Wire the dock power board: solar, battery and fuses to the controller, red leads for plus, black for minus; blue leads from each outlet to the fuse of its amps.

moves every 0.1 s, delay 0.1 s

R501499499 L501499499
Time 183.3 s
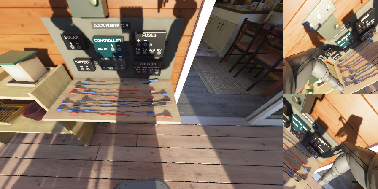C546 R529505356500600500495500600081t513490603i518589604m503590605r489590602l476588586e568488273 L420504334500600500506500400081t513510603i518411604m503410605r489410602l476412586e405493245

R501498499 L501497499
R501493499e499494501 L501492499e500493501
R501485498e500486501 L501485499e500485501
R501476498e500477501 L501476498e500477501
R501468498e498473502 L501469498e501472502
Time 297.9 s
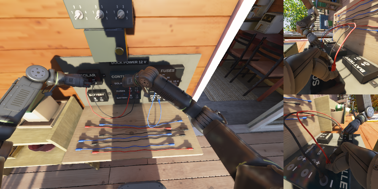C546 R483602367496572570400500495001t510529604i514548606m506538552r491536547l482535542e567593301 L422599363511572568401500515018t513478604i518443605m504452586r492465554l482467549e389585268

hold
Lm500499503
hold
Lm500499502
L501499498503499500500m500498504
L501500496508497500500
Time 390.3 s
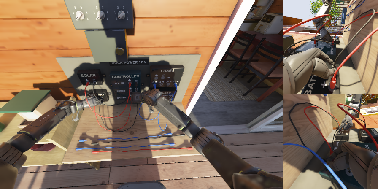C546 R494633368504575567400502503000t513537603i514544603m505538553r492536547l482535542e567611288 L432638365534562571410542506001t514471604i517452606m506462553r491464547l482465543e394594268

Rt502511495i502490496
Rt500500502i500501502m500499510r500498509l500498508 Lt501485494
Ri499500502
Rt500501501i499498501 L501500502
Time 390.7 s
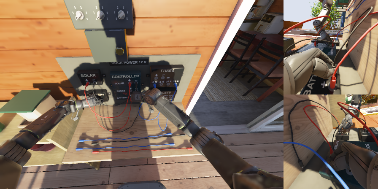C546 R494633368504575567400502503000t513536603i515545605m505537555r492535549l482534544e567610288 L431638365537560571410542510001t515470603i516451606m506462553r491464547l482465543e395594270

Rt500505500i500494499
Ri501492498
Rt501509497i502491497m500500499r500500499l501500499 L501499500
Rt502517494i503484494m500500497r500500497l501500498
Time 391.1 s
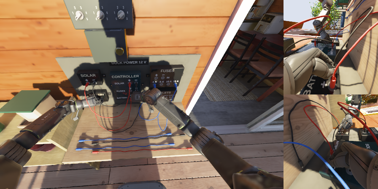C546 R494633368504575566400502503000t512535606i514544606m505537562r492534556l482533550e567610288 L431638365537560571410542511001t515470603i516451606m506462553r491464547l482465543e395594270

Rt503522491i504481491
Rt503523491i503481491m500500497r500500498l501500498
Rm500500497r500500498l501500498
Rr500500498
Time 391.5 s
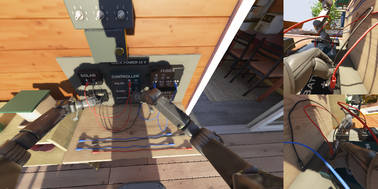C546 R494633368504575566400502503000t509536605i514541605m505537559r492534553l483533548e567610288 L431638365537560571410542511001t515470603i516451606m506462553r491464547l482465543e395594269

Ri503482491m500500497r500500498l500500498
Rr500500498l500500498
Rm500500498r500500498l500500498
Rm500500498r500500498l500500498
Rr500501498l500501499
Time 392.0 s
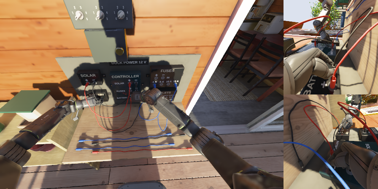C546 R494633368504575566400502503000t507540604i515538604m505538557r492534549l482533544e567610288 L431638365537560571410542511001t515470603i516451606m506462553r491464547l482465543e395594269

Rt508518493m500500498l500501499
Rm500500498
Rm500500498r500501499l500501499
Rm500500498
hold
Rr499501499
Lt501486495
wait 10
L501499501500501500500
R501500500 L501499502
L501499502501501500500
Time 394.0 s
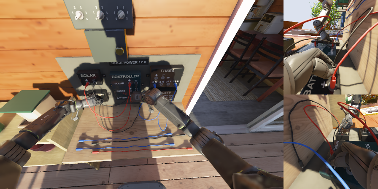C546 R494633368504575566400502503000t507540604i515538604m505540555r491536547l482535543e567610288 L431638365537560571410542511002t515470604i516451606m506462553r491464547l482465543e395594269

hold
hold
hold
hold
hold
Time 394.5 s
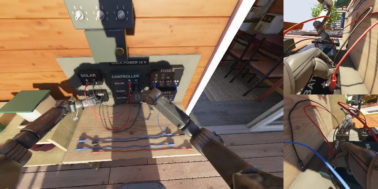C546 R494634368504575566400502503000t507540604i515538604m505540555r491536547l482535543e567610288 L431638365538560571410542512002t515470604i516451606m506462553r491464547l482465543e395594270

hold
hold
L502499503499498500500
L503499503498495500500
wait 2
L501500502499498500500
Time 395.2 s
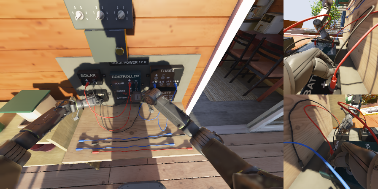C546 R494634368504575566400502503000t507540604i515538604m505540555r491536547l482535543e567610289 L432637366535561571410542508002t516470604i516451606m506462553r491464547l482465543e394594269

hold
hold
hold
hold
hold
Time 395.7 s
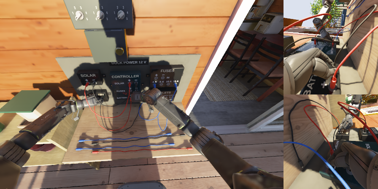C546 R494634368504575566400502503000t507540604i515538604m505539555r491536547l482535543e566610289 L432638366534562571410543507002t516470604i516451606m506462553r491464547l482465543e394594269

L502499502499498500500
L502499503499497500500
L502499502499497500500
hold
hold
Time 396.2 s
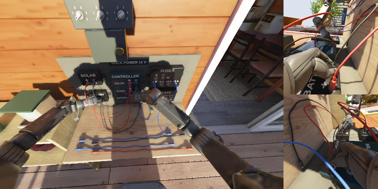C546 R494634368504575566400502503000t507540604i515538604m505540555r491536547l482535543e567610289 L432637366533562571410543505002t516470604i516451606m506462553r491464547l482465543e394594269

L501499502500499500500
Lt499486495i501520491
hold
hold
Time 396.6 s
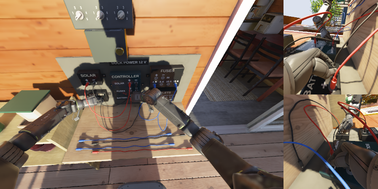C546 R494634368504575566400502503000t507540604i515538604m505540555r491536547l482535543e567610289 L432637366532563571410543504002t516471604i515452606m506462553r491464547l482465543e394594268

L500500502
Rt508520492i503484491 L500500501500499500500t499483494i502521491
Rt508522491i503482490 L501500499498496500500t500481493i503522490
R501499498 L502499496496492500500
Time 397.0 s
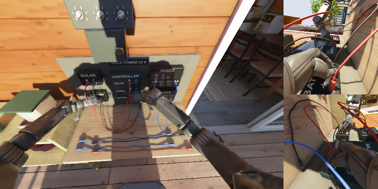C546 R494634368504575566400502503000t507540604i515537603m505540555r491536547l482535543e566610288 L432637366532563571410543503002t515471604i514452606m506462553r491464547l482465543e394594268

L502499496496492500500
Rt508521491 L502499497
Ri503485491 Lt501483494i503519492
Lt501485495i503517493
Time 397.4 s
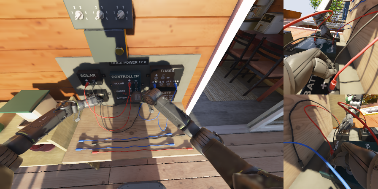C546 R494634368504575566400502503000t507542603i516534602m505540555r491536547l482535543e567611288 L432637365527565571410543495002t513472604i513452606m506462553r491464547l482465543e391593265

Lt501491497i501511496
Lt501488496i499513495
Lt502490497i500511496
Li502510496
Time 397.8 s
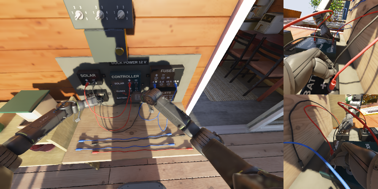C546 R494633368504575566400502503000t506543603i516533602m505541555r491536547l482535543e567611288 L432638364527565571410543495003t512473604i513452606m506462553r491464547l482465543e391593265

hold
R501498499 L502498498
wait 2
Lt503487496i501512496
Lt504485495i502514495
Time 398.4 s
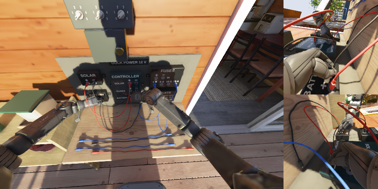C546 R494633368504575566400502503000t506543603i516533602m505541555r491536547l482535543e567611288 L432637364527565571410543495003t513473604i514452606m506462553r491464547l482465543e391593264

Lt504483494i503516494
Lt504481493i503518492
Lt504479492i503520491
Lt503478492i501521490
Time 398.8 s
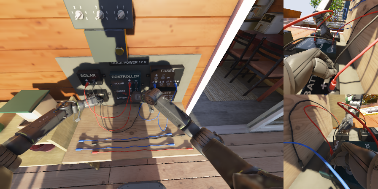C546 R494633368504575566400502503000t506543603i516533602m505541555r491536547l482535543e567610288 L432637364527565571410543495003t513473604i516453606m506462553r491464547l482465543e391593264

hold
Lt504478491
hold
hold
Lt505479492
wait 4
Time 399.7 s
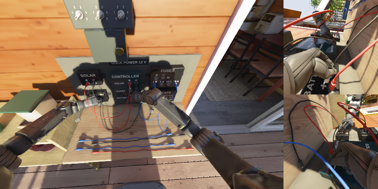C546 R494633368504575566400502503000t506543603i516533602m505541555r491536547l482535543e567610288 L432637364527565571410543495002t513472604i514453606m506462553r491464547l482465543e391593264

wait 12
Lt506478491i503520491
hold
hold
hold
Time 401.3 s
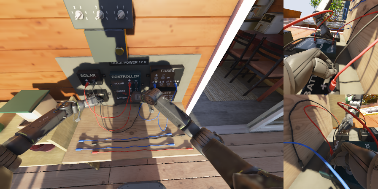C546 R494633368504575566400502503000t507543603i516533602m505541555r491536547l482535543e567611288 L432637364527565571410543495002t514472604i513453606m506462553r491464547l482465543e391593264

hold
hold
hold
hold
hold
hold
hold
hold
hold
hold
hold
Lt504478491
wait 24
Lt503478491
hold
hold
hold
hold
hold
hold
hold
hold
hold
hold
hold
hold
hold
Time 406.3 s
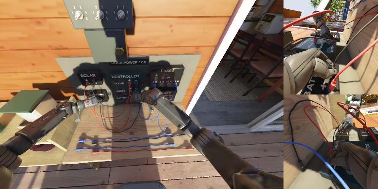C546 R494633368504575566400502503000t507543603i516533601m505541555r491536547l482535543e567610288 L433637364527565571410543495002t513472604i513452606m506462553r491464547l482465543e391593264

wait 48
R501499498m500499500 Lt503479491i504519492
R501498495500501500500t508515494i502491495r500500501 L501499499t501489497i502509497
R502498491501502500500t506500499i499505501m500497503l501499502 Lt500501500i501500500
R503503483501503501500t506484502i497519504m500496506r500498505l501499504 Li500499500
R505511479501504501500t506479502i497523504r500498507l500499504 Lt500502500i499499500
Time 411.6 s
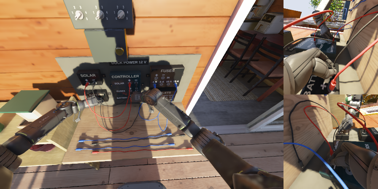C546 R494633366504574567400502504000t507543602i516534601m505539556r491536548l482534544e568612286 L433637364527565571410543495004t513473605i514451606m506462553r491464547l482465543e391593265

R506525481501505501500 Lt500502500i499499500
R506537489502505501500m500500502r500500504 Lt500503500i499497500
R505545498502506501500l500500501 Lt500506500i499492499m500500503r500502502l500501502
R504548505502506500500l500500501 Lt500504500i500494499m500501506r500502505l500502504
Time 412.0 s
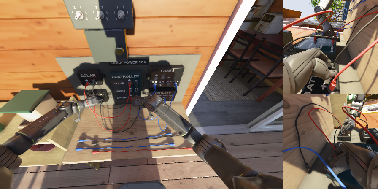C546 R495639362507574567400501508010t512524605i513555606m505537561r491534554l482533547e569615282 L432637365527565571410543495007t513475605i513449606m506462553r491464547l482465543e391593265

R504545509502506500500l500500501 Lt500501500m500503505r501502505l501502504
R504540511502505500500l500500501 Li500499500m500501505r500500503l501500502
R504529510502505501500 Lm500499503r500500502l501500501
R503519507l501500501 Lm500499503r500500502l500500501
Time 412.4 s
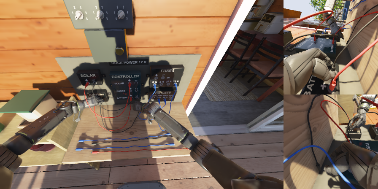C546 R497654365511572568401501515012t513522605i513556606m505537562r491534556l481533549e565619278 L433638365527565571410543495012t513478605i513443605m506464559r492466552l482467547e391593265

hold
Lr500500502l500500501
R501501500500501500500t500499500 Lm500500501l500500501
Rl500499501 Ll500500501
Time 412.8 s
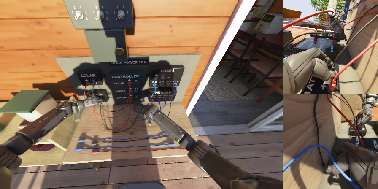C546 R497657366512572568402500517012t513522605i513556606m505537562r491534556l482533549e564619278 L433637365527565571410543495013t513478605i513443605m506463561r492466554l482467548e391593265

Lr500500501l500500501
Ll501500501
hold
hold
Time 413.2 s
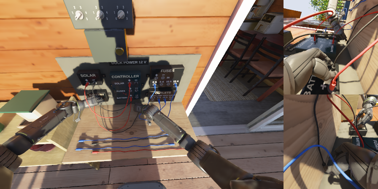C546 R497658366513572568402500518013t512521605i513556606m505537562r491534556l482532550e563619278 L432638365527565571410543495012t513478605i513443605m506463562r492466555l482467549e391593265

R502503505
R503508510
R504510514t501501500
R504511514t501501499
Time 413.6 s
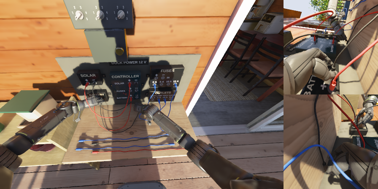C546 R497659368513572568402500518013t512521605i513556606m505537562r491534556l482532550e563619279 L433637365527565571410543495012t513478605i513443605m506463562r492466556l482467550e391593265

R504509512t500501499
R503508510
Rt500500501
R502502503
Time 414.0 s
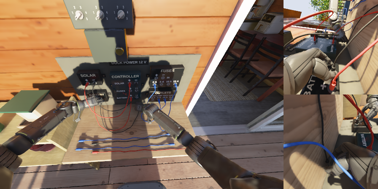C546 R498662372513572568402500518012t513522604i513556606m505537562r491534556l482532550e561616282 L433637365527565571410543495012t513478605i513443605m506463562r492466556l482467550e391593265

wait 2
Rt500499500
hold
Rt500504500i500496500
R501500500t500506500i500494500
R501501501
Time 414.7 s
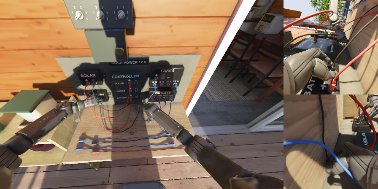C546 R499662373512572568402500518010t512524605i513555606m505537562r491534556l482532550e561616282 L433638365527565571410543495012t513478605i513443605m506463562r492466556l482467550e391593265

Rt501506500i501493500
Rt500505500i501492500
Rt500503499i501494499
Rt501509497i502490496m500499499r500500499l500501499
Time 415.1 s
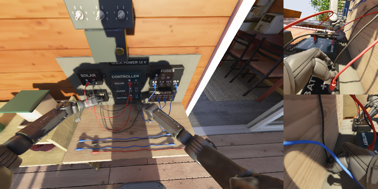C546 R498662373512572568402500518003t512529605i513551607m505537562r491534556l482532550e561616283 L433637365527565571410543495012t513478605i513443605m506463562r492466556l482467550e391593265

Rt502517493i503483492m500500497r500500497l501500498
Rt503521491i505477489l501500498
R502501499m500500497l501500498
Rm500500497r500500498l501500498
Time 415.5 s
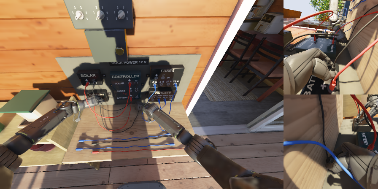C546 R498662373512572569402500518000t513531604i513550606m505537560r491534553l482533548e561616283 L433638365527565571410543495012t513478605i513443605m506463562r492466556l482467550e391593265

Rr500500498
Rm500500497r500500498l500500498
hold
R501499496500499500500m500500498r500500498l500500498
R501496492500498500500m500500498r500500498
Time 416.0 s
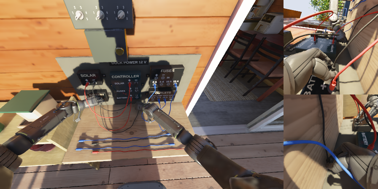C546 R498662373512572569402500518000t513531604i513550606m505537555r492534550l482533545e561616283 L433637365527565571410543495012t513478605i513443605m506463562r492466556l482467550e391593265

R500490483500496500500
R499483475500495500500t502516494i504480492m500500498r500501498l500501499
R499475469500493500500t501511496i502486495
R499468468500493500500t501510497i502487496
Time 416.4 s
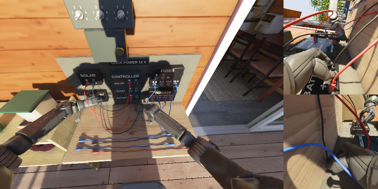C546 R498659367509572569401500513001t512530604i513550606m505537553r492534548l482534544e566617279 L433637364527565571410543495012t513478605i513443605m506463562r492466556l482467550e391593265

R500461474500492500500t502512496i503485495r500501499l500501499
R500455482500492500500t502515495i503483494
R499451491500492500500t502518493i503481492
R496451497500492500500t502520492i503479491r500501499l500501500e508486515
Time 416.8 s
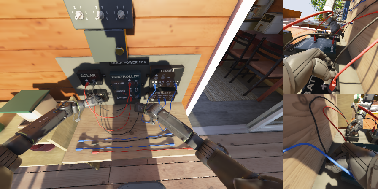C546 R498648361505572570400500506001t513529604i514549606m505537553r492535547l482535543e571617278 L432637365527565571410543495012t513478605i513443605m506463562r492466556l482467550e391593265

R492458503500493500500t502521491i501477489e501486518
R490467507500493500500i498479490
R491479508500494500500t505517494i500481492
R495488508500495500500t506511497i500487495m500501499
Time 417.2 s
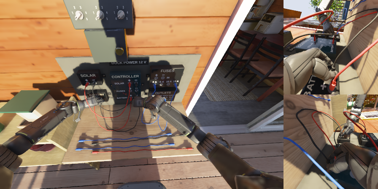C546 R495636362499572570400500499000t508531604i515549606m505537553r492536547l482535543e573613283 L432638365527565571410543495012t513478605i513443605m506463562r492466556l482467550e391593265

R498495505t506509498i500489496
R500498503500498501500
Rt504511497
hold
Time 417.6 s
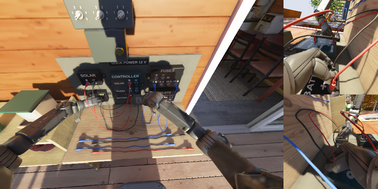C546 R494634364497572569400500495002t510529605i515549606m505538552r492536547l482535543e572611286 L432637364527565571410543495012t513478605i513443605m506463562r492466556l482467550e391593265

hold
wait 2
R500499499499502500500
R500499499499505500500
R500499500498507500500
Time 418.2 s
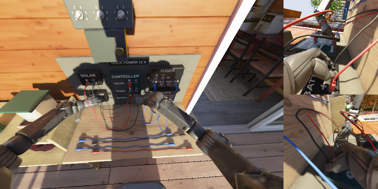C546 R494634364496572569400500495002t510529605i515549606m505538552r492536547l482535543e572610286 L432637364527565571410543495012t513478605i513443605m506463562r492466556l482467550e391593265

R500498500498508500500
hold
R501498499499504500500
R501499499
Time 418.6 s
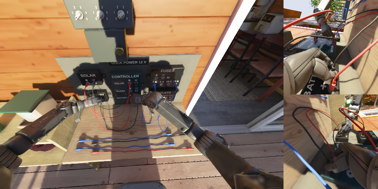C546 R494634364501573568400500502002t510529605i515549606m505538552r492536547l482535543e570611286 L432637364527565571410543495012t513478605i513443605m506463562r492466556l482467550e391593265

hold
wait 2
R500499500
R500499502
hold
